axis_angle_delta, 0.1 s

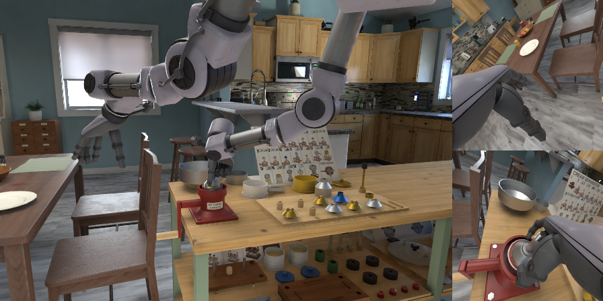R 498 -359 921, 19 8 -98, 25 -97 -3, 38, tips 15 11 116, 24 83 117, 5 44 74, -11 40 66, -27 37 59. L 641 -27 1046, 0 0 -100, -100 0 0, 96, tips 15 12 123, 26 -105 124, 5 -106 125, -16 -106 122, -40 -102 103. Base. Camera -34 564 1241, 45 -87 -19, -89 -46 0

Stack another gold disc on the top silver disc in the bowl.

right position: 0.0 0.0 1.3; gripper: 3.8; thumb: 0.0 0.0 0.0; index: 0.0 0.0 0.0; middle: 0.0 0.0 0.0; ring: 0.0 0.0 0.0; little: 0.0 0.0 0.0
left position: 0.0 0.0 0.0
base: 0.0 0.0 0.0
